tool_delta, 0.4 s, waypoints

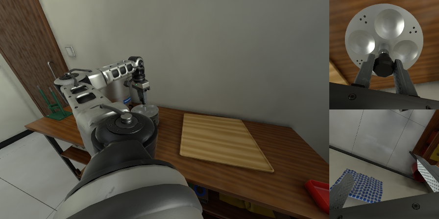R 360 -31 -343, 0 100 0, -31 0 95, 110. L -129 288 595, 6 100 7, -71 0 70, 32. Base. Head 72 31. Camera 483, 0 51 86, 100 0 0

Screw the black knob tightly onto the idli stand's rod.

R500500500 L501499513500500500490 E499500
